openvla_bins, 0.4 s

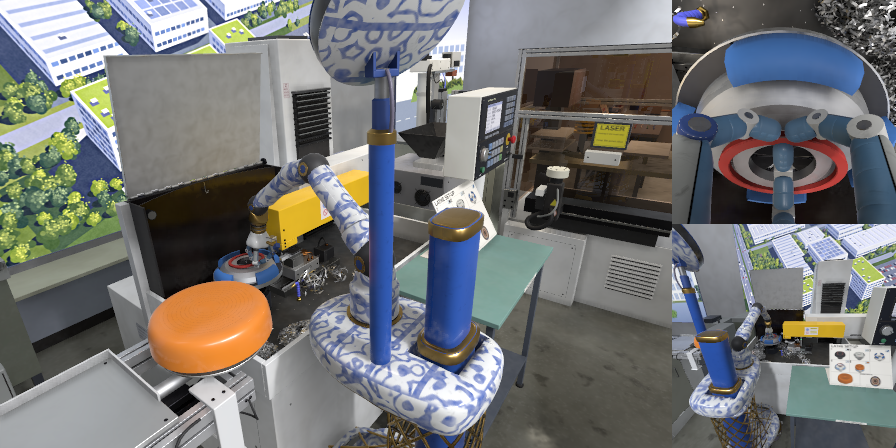R -298 156 1571, -8 89 45, -90 13 -42, 8, tips 0 -12 131, 9 5 131, -13 7 131. Base. Camera 947, -4 -93 -38

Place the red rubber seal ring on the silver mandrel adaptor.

129 129 128 128 128 128 0 128 128 128 128 128 128 128 128 128 128 128 128
